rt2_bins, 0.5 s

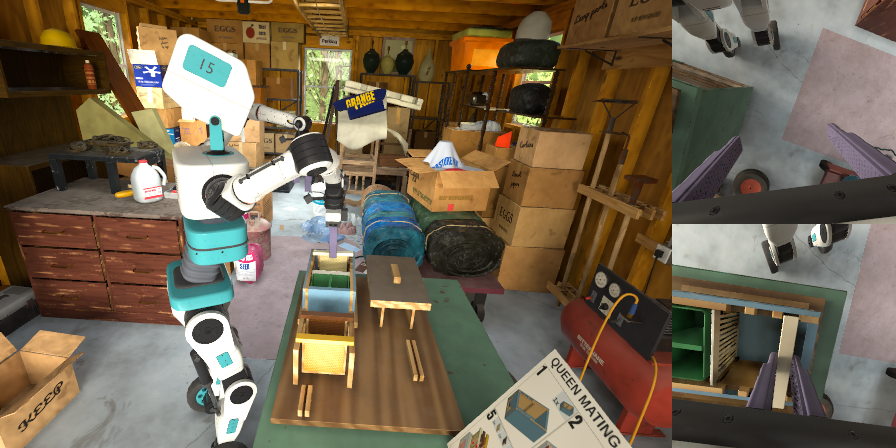R 389 -238 149, 3 -1 -100, 47 88 0, 19. L 439 199 267, 0 0 -100, 0 100 0, 128. Base. Camera -101 -1201 689, 42 83 -37, 90 -44 5

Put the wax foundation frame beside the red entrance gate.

0 127 129 120 129 131 128 234 128 128 128 128 128 128 0 128 128 128
